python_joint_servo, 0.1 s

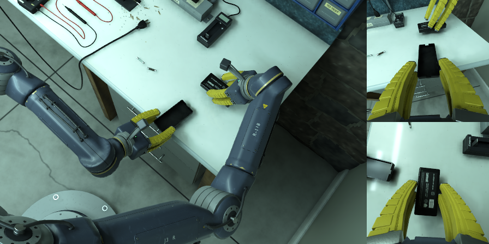R joints 37 39 -20 69 -138 105 -103, 660 -396 39, 17 53 -83, 95 -30 0, 51. L joints 54 -9 -108 92 141 96 65, 484 -281 31, 79 -39 -47, -44 -90 0, 51. Camera 140 -445 1063, 34 10 -94, 39 -92 4
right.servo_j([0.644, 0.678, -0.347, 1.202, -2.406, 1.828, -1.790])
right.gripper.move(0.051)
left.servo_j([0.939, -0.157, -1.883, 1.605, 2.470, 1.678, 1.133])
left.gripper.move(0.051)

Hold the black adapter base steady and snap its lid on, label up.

right.servo_j([0.650, 0.683, -0.350, 1.203, -2.402, 1.835, -1.792])
right.gripper.move(0.043)
left.servo_j([0.939, -0.157, -1.883, 1.606, 2.468, 1.680, 1.131])
left.gripper.move(0.041)
